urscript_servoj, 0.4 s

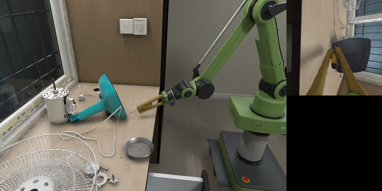R joints 68 29 146 -10 21 93, 345 -781 48, 29 -89 -36, 25 -30 92, 8. Torso joints 14. Camera 1252 -644 606, -88 -12 -46, -13 99 0
servoj([1.1829, 0.5108, 2.5522, -0.1681, 0.3708, 1.6230])
rq_move(235)
set_torso([0.014])

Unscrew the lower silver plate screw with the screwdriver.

servoj([1.1854, 0.5188, 2.5583, -0.1571, 0.3673, 1.0051])
rq_move(255)
